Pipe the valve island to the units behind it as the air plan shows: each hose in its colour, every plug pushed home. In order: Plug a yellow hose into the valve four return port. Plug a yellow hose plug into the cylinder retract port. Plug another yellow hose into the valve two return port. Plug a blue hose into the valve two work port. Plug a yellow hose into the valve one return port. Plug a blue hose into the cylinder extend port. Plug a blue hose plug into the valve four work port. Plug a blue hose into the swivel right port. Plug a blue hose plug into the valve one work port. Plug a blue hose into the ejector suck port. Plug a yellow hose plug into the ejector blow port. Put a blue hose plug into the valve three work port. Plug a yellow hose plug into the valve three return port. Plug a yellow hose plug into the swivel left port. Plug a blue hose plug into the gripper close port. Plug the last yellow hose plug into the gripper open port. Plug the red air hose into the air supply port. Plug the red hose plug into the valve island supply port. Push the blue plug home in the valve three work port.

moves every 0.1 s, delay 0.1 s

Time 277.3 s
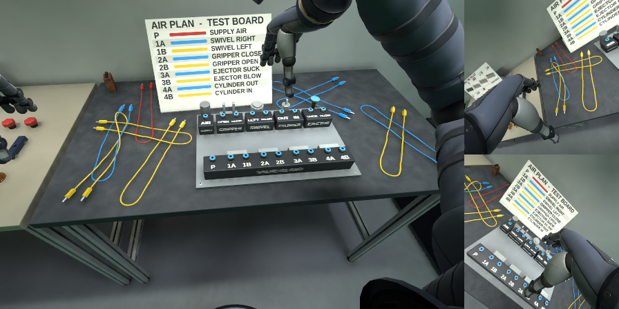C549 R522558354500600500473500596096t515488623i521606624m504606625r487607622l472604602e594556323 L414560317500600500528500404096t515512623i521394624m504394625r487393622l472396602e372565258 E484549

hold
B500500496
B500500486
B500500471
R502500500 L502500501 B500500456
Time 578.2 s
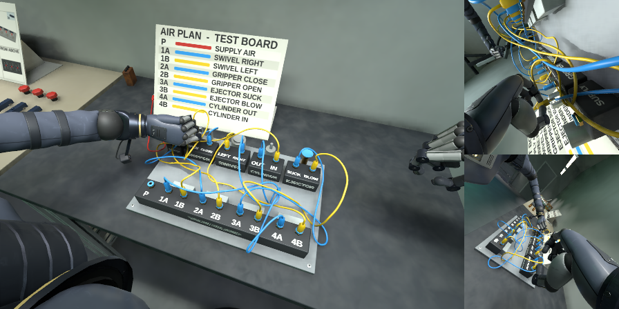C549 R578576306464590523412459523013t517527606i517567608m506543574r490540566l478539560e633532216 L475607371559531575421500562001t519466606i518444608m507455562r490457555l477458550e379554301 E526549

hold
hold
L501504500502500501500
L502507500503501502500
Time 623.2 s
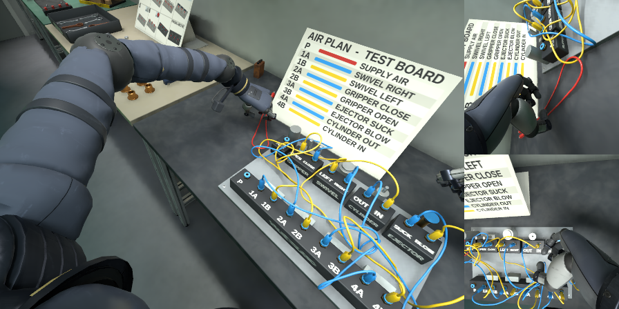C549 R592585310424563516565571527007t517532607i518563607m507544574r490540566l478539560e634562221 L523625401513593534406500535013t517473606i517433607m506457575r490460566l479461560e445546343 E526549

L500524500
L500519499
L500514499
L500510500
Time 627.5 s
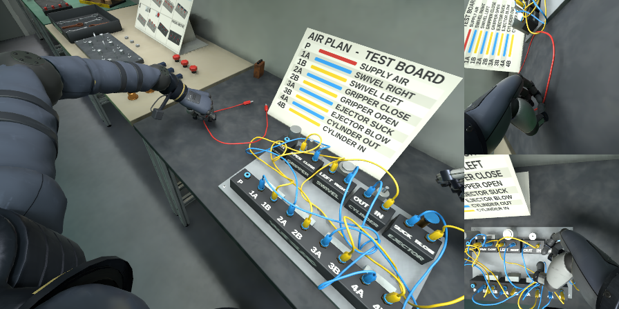C549 R592585310424563516565571527007t517532607i518563607m507544574r490540566l478539560e634562221 L476631407507593537402500518000t518460605i519446607m507455566r490458558l479459553e416550335 E526549

L538506495
L539506495
L535506496
L526504496
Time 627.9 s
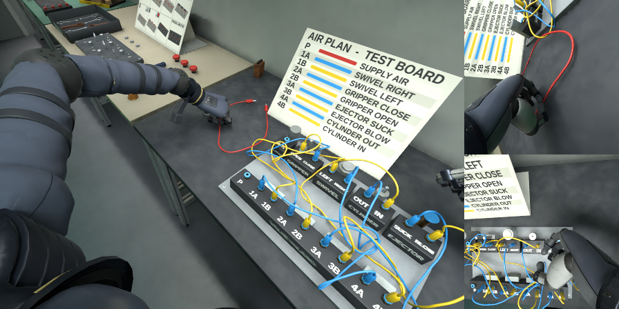C549 R592585310424563516565571527007t517532607i518563607m507544574r490540566l478539560e634562221 L490633405506593536402500518000t518460605i519446607m507455566r490458559l479459553e424550338 E526549

L517503497
L509501499
hold
hold
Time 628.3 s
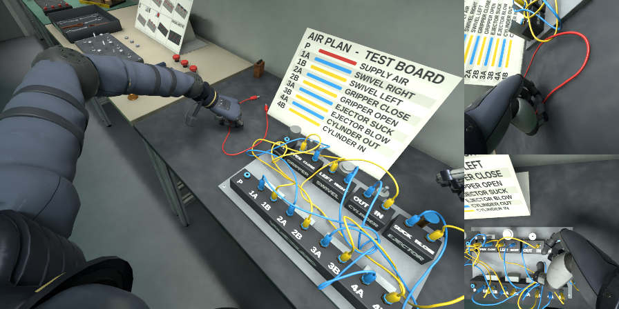C549 R592585310424563516564571527007t517532607i518563607m507544574r490540566l478539560e634562221 L499634404506593536402500518000t518460605i519446607m507455566r490458559l479459553e429551340 E526549

hold
hold
hold
Lt500499501i500501501
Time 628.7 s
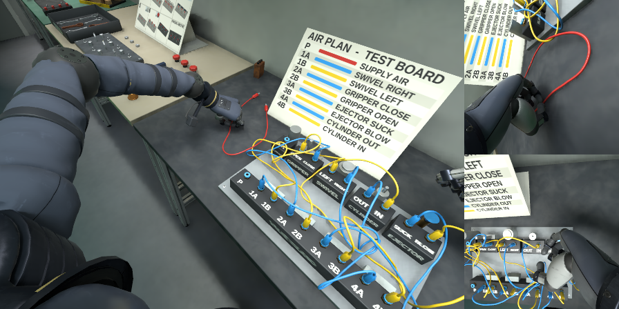C549 R592585310424563516564571527007t517532607i518563607m507544574r490540566l478539560e634562221 L499634404507593537402500518000t518460605i519446607m507455566r490458559l479459553e429551340 E526549

Lt500507508i498493509m500500502r500500502l500500502
Lt499522516i496476517l501501504
Lt499534517i496464517m500502505r500503504l500501503
Lt498533512i497464511m500500504r500502504
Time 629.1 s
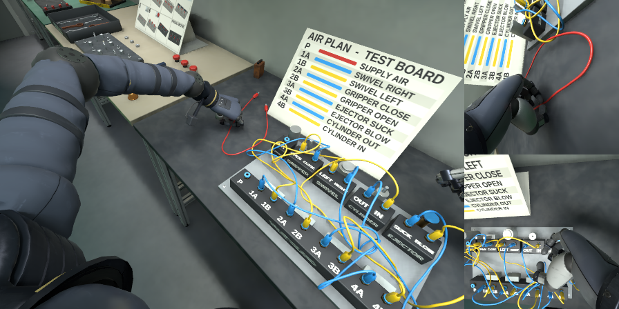C549 R592585310424563516564571527007t517532607i518563607m507544574r490540566l478539560e634562221 L499633404507593537402500518002t518466613i518442614m507455567r490458560l479460555e429550340 E526549

L499512499499500501500t496529504i500469503m499500506r500501505l500500502
L498514501t499523500i502479498
Lt503519498i503488498l500500502
Lt505504500i503498500
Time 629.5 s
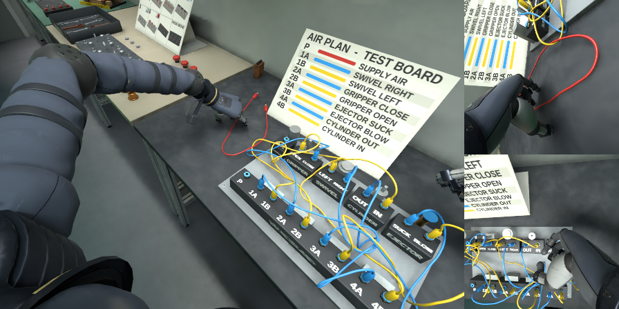C548 R592586310424563516564571527007t517532607i518563607m507544574r490540566l478539560e634562222 L499632405507592538402500518057t510502624i513403625m506456573r490460565l479460558e428550341 E526549

Lt506488502i502513503m500500499r500500499
Lt506480502i502520503m501500497r500500497l501500498
Lt506478502i503522503
L498509499i503519502m500500497r500500497l501499497
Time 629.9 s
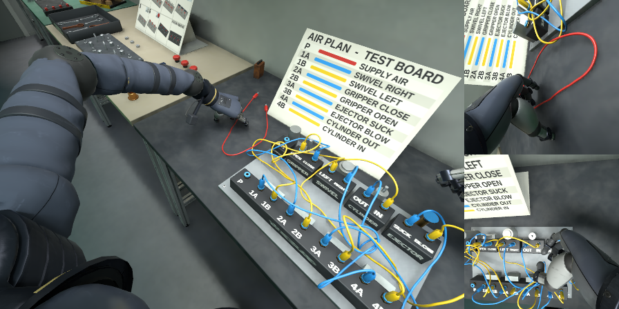C548 R592585310424563516564571527007t517532607i518563607m507544574r490540566l478539560e634562222 L499632405508592538402501518061t509504624i512401624m506456573r490460565l478460559e428550341 E526549

L497504495t506486501i503516501m500500497r500500497
L496496491t505492501i503511501m500500497l500500498
L496482488t504499500i502504500m500500497r500500497l500500498e484488494
L497467488t502505500i501496500m500500497l500500498e479485491
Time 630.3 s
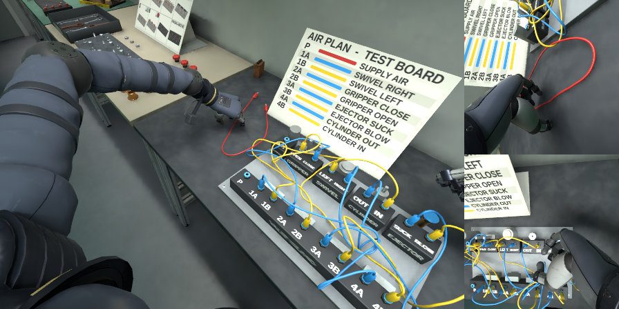C549 R592586310424563516564571527007t517532607i518563607m507544574r490540566l478539560e634562221 L499630402507593537402500518035t514487625i515418626m506456569r490460561l479460555e427547339 E526549

L498457489t500511499i500489499m500500506r500500503l500501502e482480491
L499457492l500501503e485481491
L499463495e489485493
L499472497m500500502r500500502l500500502e492488494
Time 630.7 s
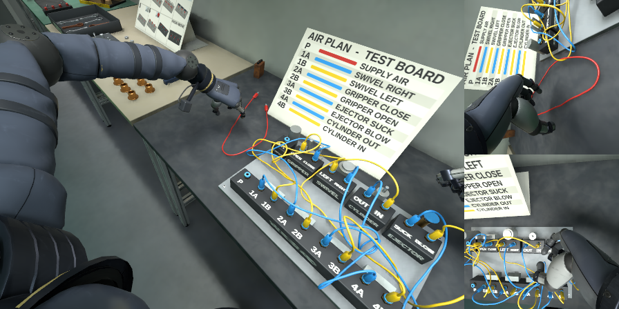C549 R592585310424563516564571527007t517532607i518563607m507544574r490540566l478539560e634562221 L498614398507593537402500518047t515496624i515410625m506456572r490460563l478461556e419540336 E526549

L499480497t500501500r500500502e496492497
L500487498r500500502l500500502
L500493499
Ll501500501
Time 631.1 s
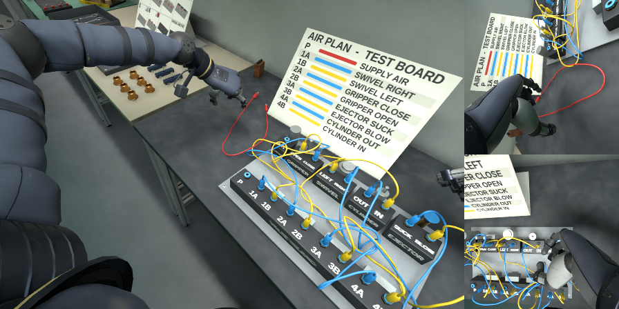C549 R592585310424563516564571527007t517532607i518563607m507544574r490540566l478539560e634562221 L497605396507593537402500518051t515498624i515408625m506456574r490460565l478461558e417536334 E526549

hold
L500501500
hold
Li500501500
L499503497498499500500t501495496i500509489
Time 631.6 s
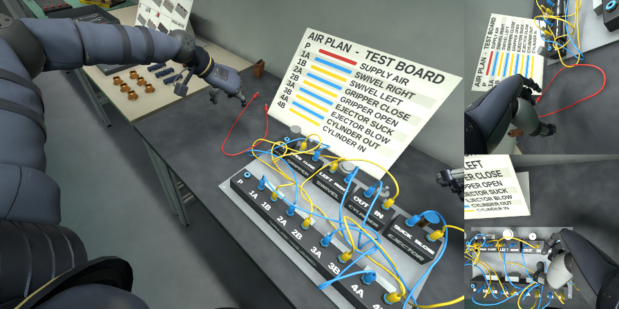C549 R592585310424563516564571527007t517532607i518563607m507544574r490540566l478539560e634562221 L497604396507593537402500518051t515498624i515408625m506456574r490460566l479461559e417536334 E526549

L498508492496497501500t501489489i500513483
L497515485493494501500t501488483i501511484e495506499
L495520479489492501500t500490486i501509492e492510498
L493525476487491501500t500490492i501510498e492512498
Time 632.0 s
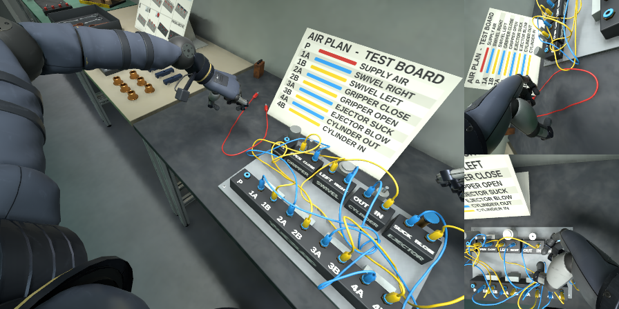C549 R592586310424563516564571527007t517532607i518563607m507544574r490540566l478539560e634562221 L496609391504596529401500512031t517486611i516423608m506456574r490460566l479461559e415537333 E526549

L494528475487491501500t501490498i501505500e493511498
L495529477488491500500t501496499i501505500e496508499
L495528481489492500500t500499500e498508500
L496526487492494500500
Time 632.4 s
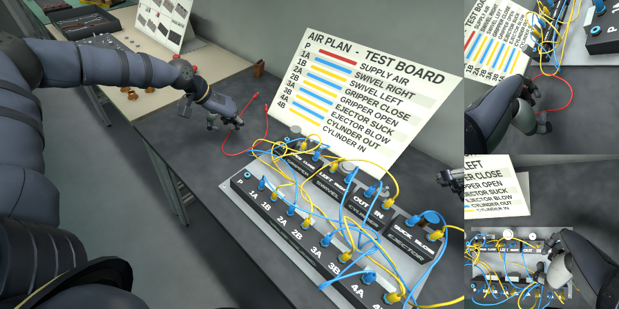C549 R592585310424563516564571527007t517532607i518563607m507544574r490540566l478539560e634562221 L494621381500599511400500498018t517477606i517431608m506456574r490460566l479461559e413541333 E526549

L498525492496496500500t500498500
L499522496t500500499i500502500
L500518499500499500500t500497499i500504499m500500498r500500499l500500499
L500514500t500499500i500501500m499500500r500499500l500501500
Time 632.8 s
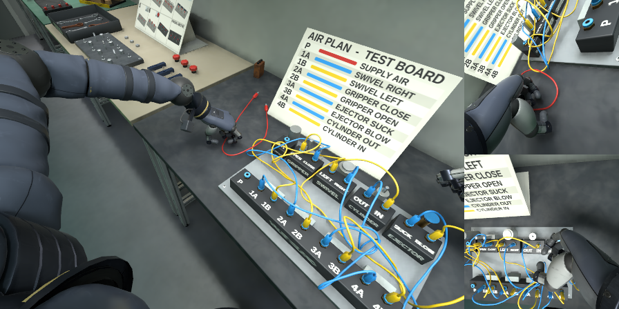C549 R592585310424563516565571527007t517532607i518563607m507544574r490540566l478539560e634562221 L493631377499600505400500493016t517476606i518433608m506456574r490460566l479461559e413545333 E526549

L500510500t500496500i500502499m500500499r500500499l500500499
L500506500t501499501i500498501m500500501r500500501l500500501
hold
hold
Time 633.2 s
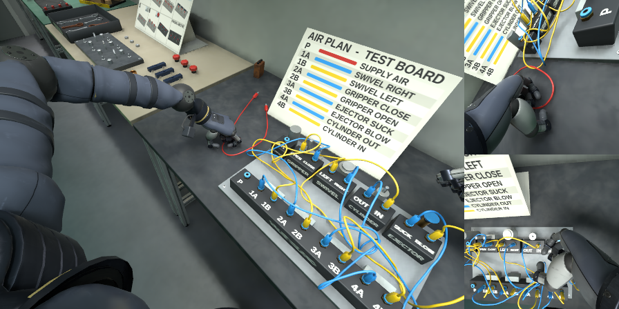C549 R592585310424563516564571527007t517532607i518563607m507544574r490540566l478539560e634562221 L493635377500600506400500493013t517473606i518434607m506456573r490460566l479461559e414548334 E526549

hold
Lt500499500i499500500
L500501500t500495500i500505500
hold
Li501505500
Lt500498499i501505500
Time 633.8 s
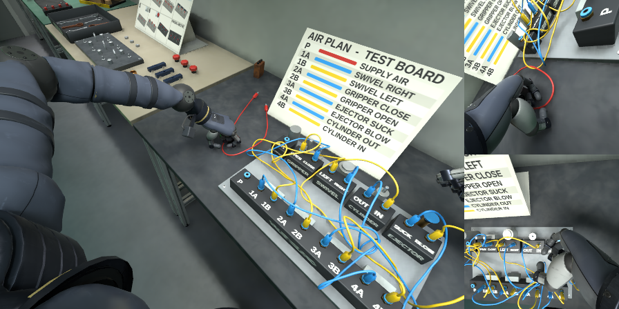C549 R592585310424563516564571527007t517532607i518563607m507544574r490540566l478539560e634562221 L493635377500600506400500493007t518470607i518438608m506456574r490460566l479461560e414548334 E526549

Li501505500
Lt500498500i500505501
Lt500497500i500504500
Lt500496500i500504500
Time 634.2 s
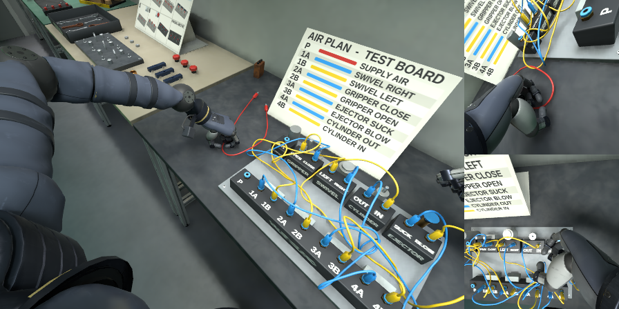C549 R592585310424563516564571527007t517532607i518563607m507544574r490540566l478539560e634562221 L493635377500600506400500493002t518467606i519444608m506456574r490460566l479461560e414548334 E526549

Lt500496500i501505500
Lt500497500
L497497498t500497500i501504500
L493493496t500497500i500504499
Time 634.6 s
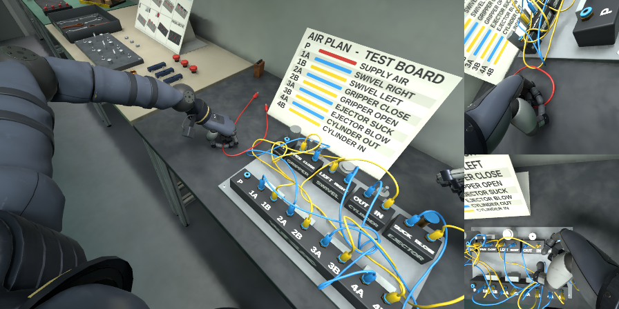C549 R592585310424563516564571527007t517532607i518563607m507544574r490540566l478539560e634562221 L493635377500600506400500493000t518463606i520448608m506456574r490460566l479461560e414548334 E526549

L486491491t500496500i500504499e480500489
L479492486t500495500e473502484
L472495482t500497499i500501499e469505480
L469497480t500495497i501505497r500500499l500500499e466507476
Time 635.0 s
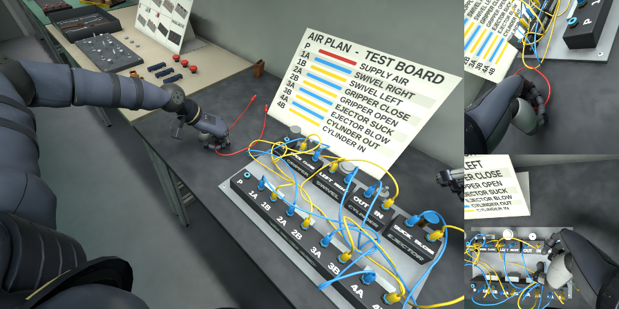C549 R592585310424563516564571527007t517532607i518563607m507544574r490540566l478539560e634562221 L486632373500600506400500493000t517462608i519449609m506456574r490460566l479461560e407547330 E526549

L469499480499500500500t501492494i502509494m500500497r500500497l500500497e469505475
L471500481t502489493i503511492l501500497e474503477
L475501483m500500497r500500497
L478501485m500500497r500500497l501499498
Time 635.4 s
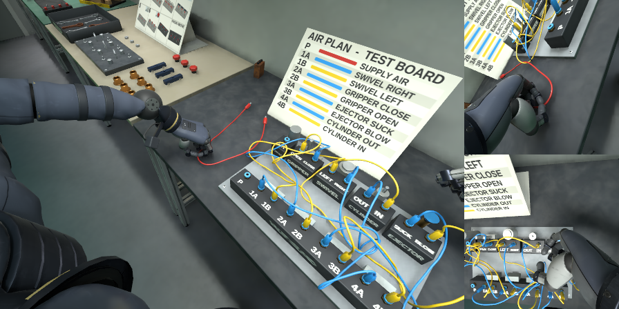C549 R592586310424563516564571527007t517532607i518563607m507544574r490540566l478539560e634562221 L473632364500600505400500493000t517462607i519449608m506456571r490460563l479461557e394550320 E526549

L482503488m500500497r500500497l501500498
L485506491m500500497r500500497l500500498
L489507493m500500497r500500497l500500498
L493506495m500500497l500500498
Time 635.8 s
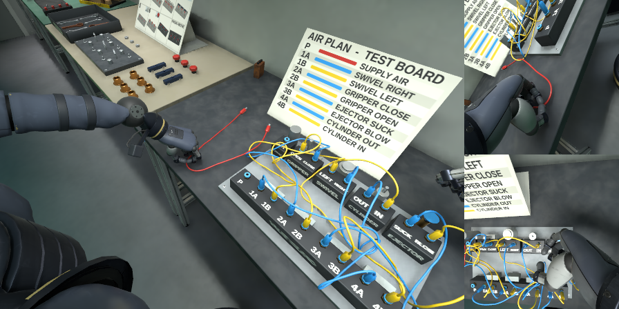C549 R592585310424563516564571527007t517532607i518563607m507544574r490540566l478539560e634562221 L465634360500600505400500493000t517462607i519449608m506456568r490460560l479460554e387551313 E526549

L496503498m500500497r500499498l500499498
L499501499m500500497l500499498
Lm500499498r499499498
Lm500499498r499499499l500499499
hold
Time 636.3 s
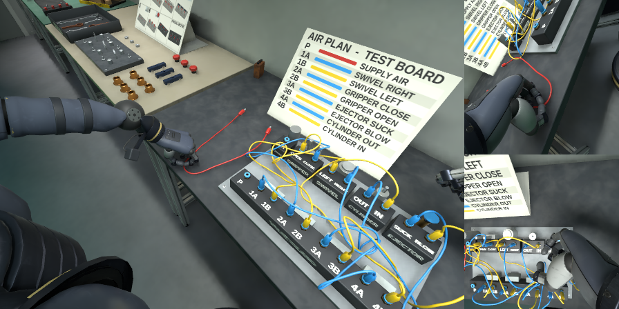C549 R592585310424563516564571527007t517532607i518563607m507544574r490540566l478539560e634562221 L464635359500600505400500493000t517462607i519449608m507456563r490459557l479459552e386552311 E526549

Lr500499499
Lt501491494i502507494m500500501r500499500
Lt500500498i500497497m500501505r500501504l501502502
Lt500508499i499487499m500501509r500503505l501502505
Lt500512501i498485500m500501506r500501507l501502507
Lt500511502r500500505
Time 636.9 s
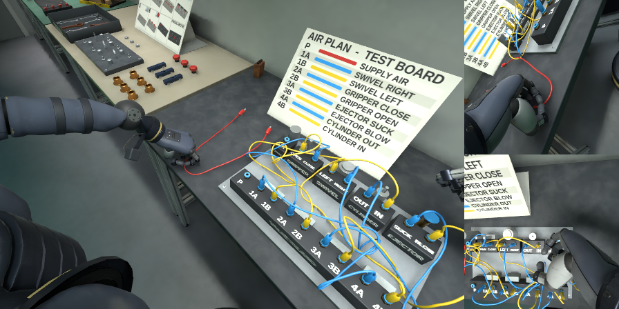C549 R592585310424563516564571527007t517532607i518563607m507544574r490540566l478539560e634562221 L464635359500600505400500493000t517463606i519445606m507456568r490460560l479460554e386552311 E526549

Lt500505500m500500504l500500503
Li500499500r500500502
Ll500500501
L500496497
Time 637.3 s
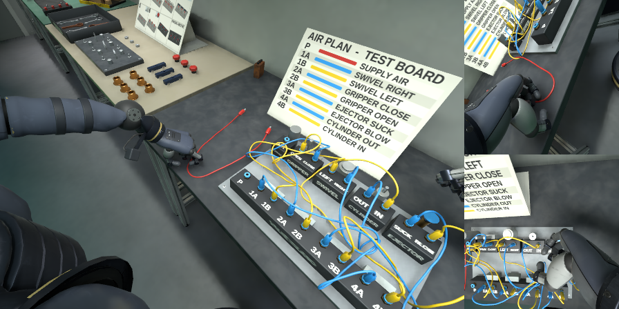C549 R592585310424563516564571527007t517532607i518563607m507544574r490540566l478539560e634562221 L464635359500600505400500493013t517473607i517433608m507457573r490460565l479461559e386552311 E526549

L500489493
L500477490
L501466490
L506457495500498497500
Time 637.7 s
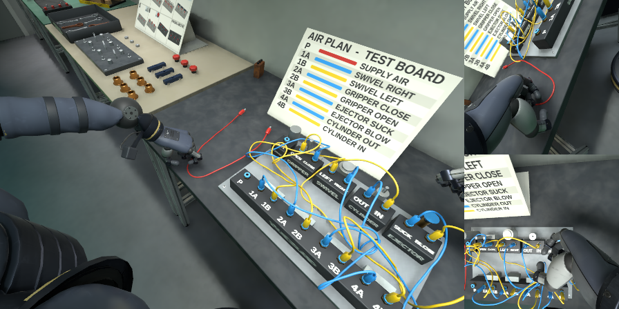C549 R592586310424563516564571527007t517532607i518563607m507544574r490540566l478539560e634562221 L464630356500600505400500493013t518473606i517433608m507456574r490460566l479461559e384552308 E526549

L514450502499496492500
L523449509497494486500
L532452514497492481500
L537457518497489477500
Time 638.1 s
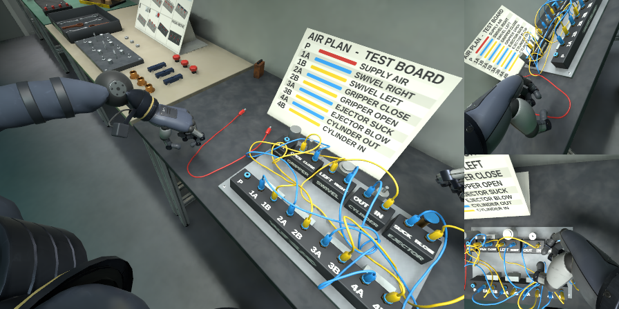C549 R592585310424563516564571527007t517532607i518563607m507544574r490540566l478539560e634562221 L470609357511599504401511487013t518473606i517433608m507456574r490460566l479461559e381551304 E526549

L540461520496487475500
L540467521494485474500
L539474522493484473500
L536480524493482474500
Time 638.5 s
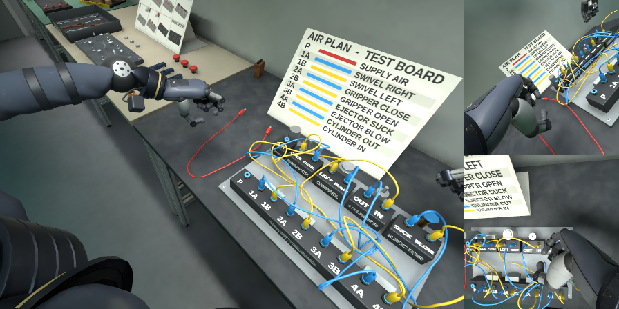C549 R592585310424563516565571527007t517532607i518563607m507544574r490540566l478539560e634562221 L488592365544590503415543468013t517473606i517433608m507456574r490460566l479461559e385550309 E526549

L533484524492481477500
L529487523492482479500
L524490521492482482500
L520494520491482484500
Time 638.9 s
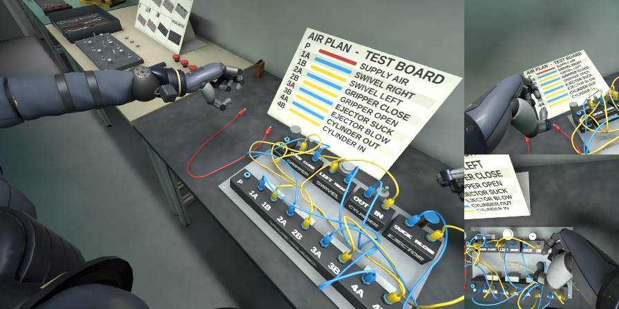C549 R592586310424563516565571527007t517532607i518563607m507544574r490540566l478539560e634562221 L504583375571570509446562444013t517473606i517433608m507456574r490460566l479461559e390554316 E526549

L520495521490480484500
L520498523488478483500e521537512
L519501523487476484500
L517506522486475486500
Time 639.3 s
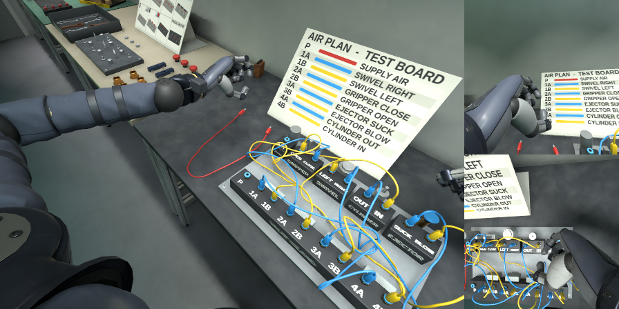C549 R592585310424563516565571527007t517532607i518563607m507544574r490540566l478539560e634562221 L513580385582554521480561423013t517473606i517433608m507456574r490460566l479461559e397567321 E526549

L516509519485474487500
L515514516484474489500
L513517513484474492500
L511521510483474494500e543519514
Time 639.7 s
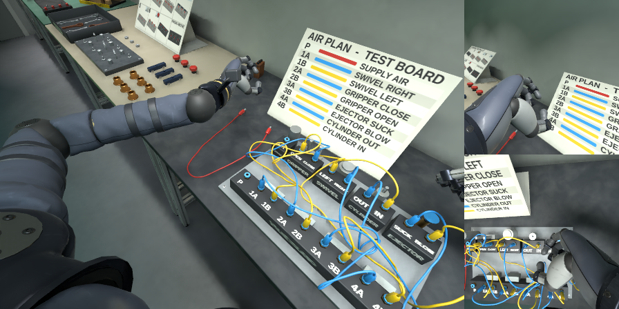C549 R592586310424563516565571527007t517532607i518563607m507544574r490540566l478539560e634562221 L519583394580545541522542412013t517473606i517433608m507456574r490460566l479461559e411579327 E526549

L510524506483474496500e546516513
L510526502482474499500e550515511
L510528497481474502500e552513509
L509528492480475504500e553510506
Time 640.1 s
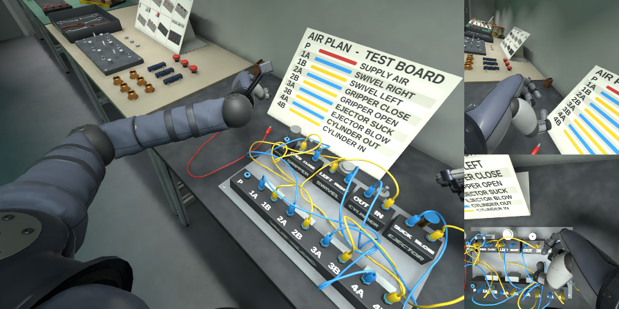C549 R592585310424563516565571527007t517532607i518563607m507544574r490540566l478539560e634562221 L523593398564552556557517419013t517473606i517433608m507456574r490460566l479461559e429586332 E526549

L508529487480476506500e553507503
L508528484480477508500e552504501
L507526482482480509500
L506525483483483509500
